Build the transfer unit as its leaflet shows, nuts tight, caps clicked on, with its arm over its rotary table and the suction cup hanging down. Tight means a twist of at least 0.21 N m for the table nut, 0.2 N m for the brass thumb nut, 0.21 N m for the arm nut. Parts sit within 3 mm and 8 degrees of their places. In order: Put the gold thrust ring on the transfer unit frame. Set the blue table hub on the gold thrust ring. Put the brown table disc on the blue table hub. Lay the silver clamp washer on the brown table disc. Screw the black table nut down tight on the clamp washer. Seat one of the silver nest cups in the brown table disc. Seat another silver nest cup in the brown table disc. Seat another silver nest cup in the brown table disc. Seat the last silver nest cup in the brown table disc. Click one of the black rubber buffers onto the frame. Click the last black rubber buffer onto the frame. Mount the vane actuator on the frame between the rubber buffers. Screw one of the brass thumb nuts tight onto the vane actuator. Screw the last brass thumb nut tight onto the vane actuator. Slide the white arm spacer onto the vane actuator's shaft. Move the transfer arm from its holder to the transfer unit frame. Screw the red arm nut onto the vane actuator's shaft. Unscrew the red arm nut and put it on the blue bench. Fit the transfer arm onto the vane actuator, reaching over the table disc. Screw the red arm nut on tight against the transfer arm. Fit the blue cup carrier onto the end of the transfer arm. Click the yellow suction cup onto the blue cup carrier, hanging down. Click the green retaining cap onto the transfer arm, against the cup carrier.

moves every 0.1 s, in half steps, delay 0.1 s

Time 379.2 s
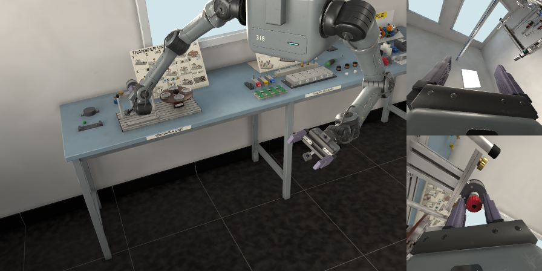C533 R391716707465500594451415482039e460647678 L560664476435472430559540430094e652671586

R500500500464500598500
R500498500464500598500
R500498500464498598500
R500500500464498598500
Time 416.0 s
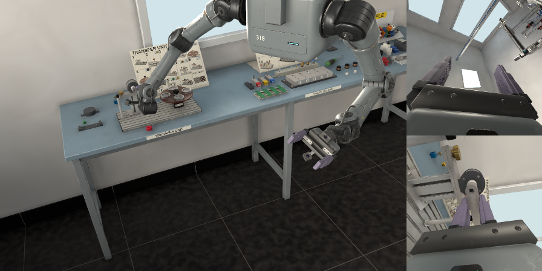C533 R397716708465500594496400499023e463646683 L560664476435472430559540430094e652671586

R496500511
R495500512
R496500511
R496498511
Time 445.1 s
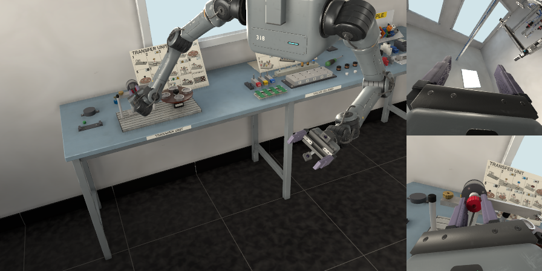C533 R390716707465500593591477535031e462647680 L560664476435472430559540430094e652671586

R499502498463500601500e504520482
R497502499461500602500
R497502499461500602500
R497502499462500599500
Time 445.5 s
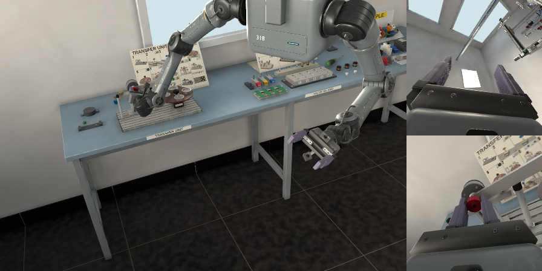C533 R391716707465500594577556529031e462651677 L560664476435472430559540430094e652671586

R497502499462500599500
R497500499461500602500e513534469
R497500499461498602500
R497500499463500601500
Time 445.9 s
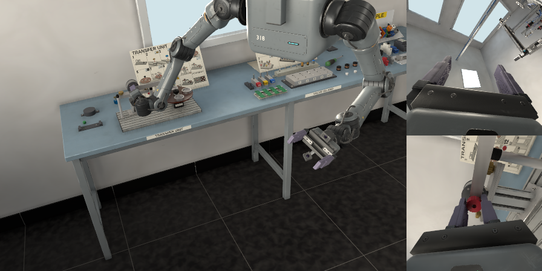C533 R391716707465500594514599505031e465657671 L560664476435472430559540430094e652671586

R496500497463500601500
R496500497463500601500
R497500499463500601500
R497498499463500601500
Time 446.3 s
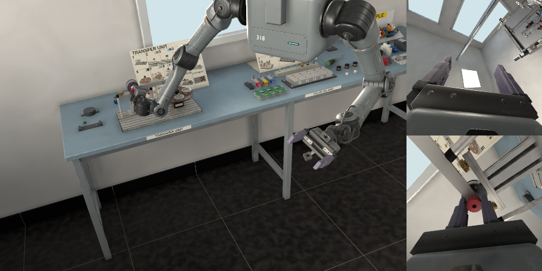C533 R391716707465501594442578478031e468664664 L560664476435472430559540430094e652671586

R497498499463500601500e507516474
R497498499464500603500
R499498498464500603500
R499498498463500601500
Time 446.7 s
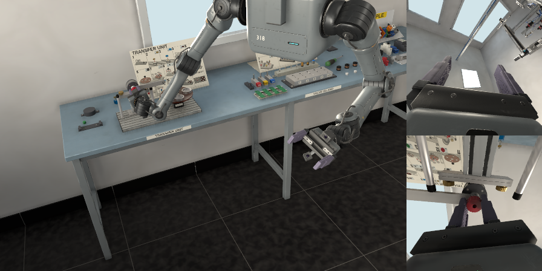C533 R390716707464500593407507465031e470667659 L560664476435472430559540430094e652671586

R499498498463500601500e501506479
R499498498463502601500
R499498498463502601500
R500498500463500601500
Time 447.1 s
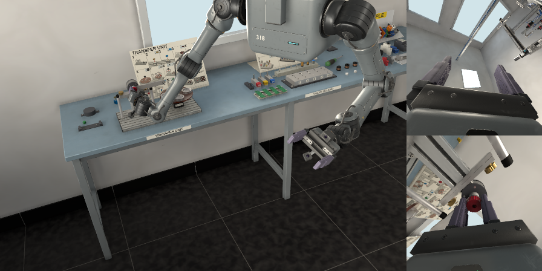C533 R390716707464500593432432474031e470668654 L560664476435472430559540430094e652671586

R500500500465500596510e500504487
R500500500478500560508
hold
hold
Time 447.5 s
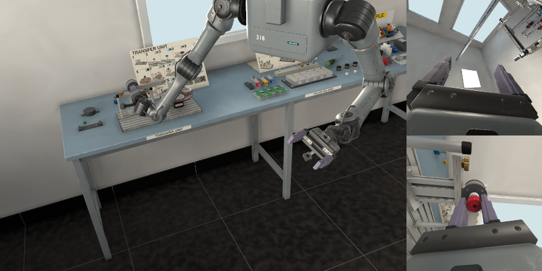C533 R390716707464500593479403492032e471669653 L560664476435472430559540430094e652671586

hold
R500500500500500500500
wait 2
R500500500516500456500
R500500500533500414500
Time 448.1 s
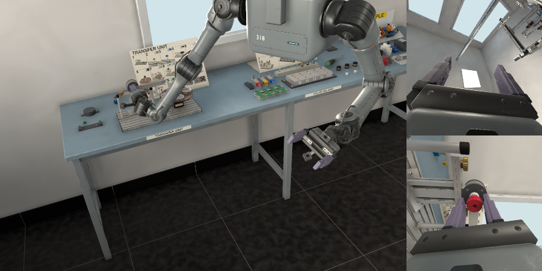C533 R390716707465500594474404490039e471669653 L560664476435472430559540430094e652671586

R500498500538500401500
R500500500537502399500e496494520
R500500500539502398500
R500498500539500398500
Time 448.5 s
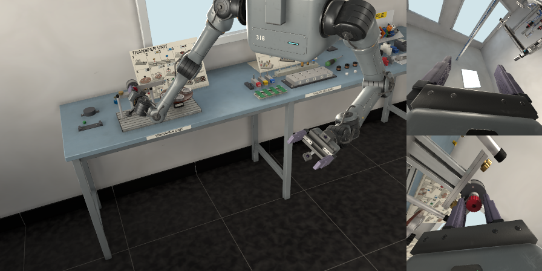C533 R390716707465500594417453469039e470668656 L560664476435472430559540430094e652671586

R500500500537500399500
R500500500537500399500
R500500500537500399500e492486524
R500500500539500398500
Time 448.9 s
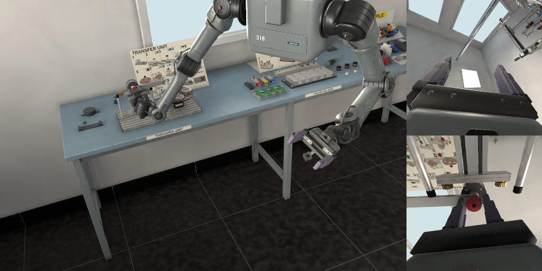C533 R390716707464500593412533466039e469666661 L560664476435472430559540430094e652671586

R499500503539502398500e489480528
R498500501537502399500
R498498501537500399500
R500500500537500399500
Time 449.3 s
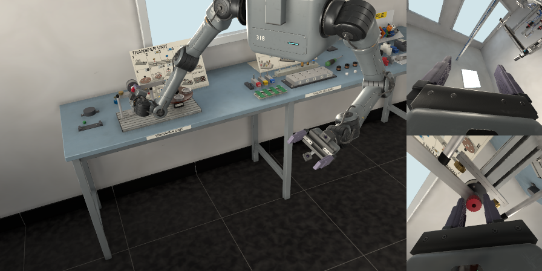C533 R390716707465500594463592486039e466661667 L560664476435472430559540430094e652671586

R500502500537500399500
R500500500537500399500
R500498500538500401500
R500500500538500401500
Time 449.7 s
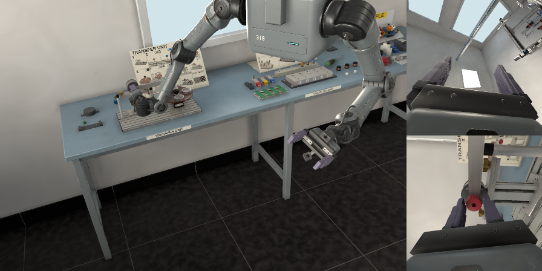C533 R390716707465500594538591515039e463654674 L560664476435472430559540430094e652671586

R500502500537502399500
R500500500537502399500
R500500500537500399500
R498500501537500399500
